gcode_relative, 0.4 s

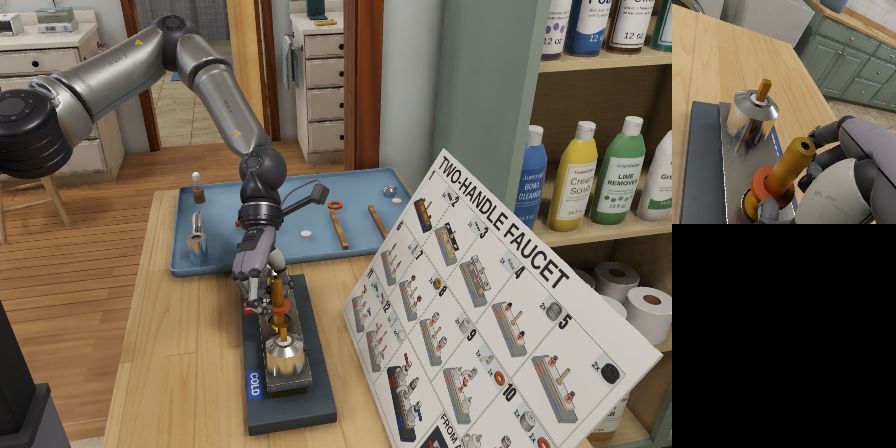R -113 -478 957, -29 -28 -92, -78 62 6, 16, tips 14 18 91, 14 57 92, 5 37 57, -9 35 50. Base. Camera -715 -450 1438, 85 -16 -50, -19 -98 -1

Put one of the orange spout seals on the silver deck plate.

G91 G1 X-0.1 Y0.4 Z-12.5 A0.0 B0.0 C0.0 S13.5
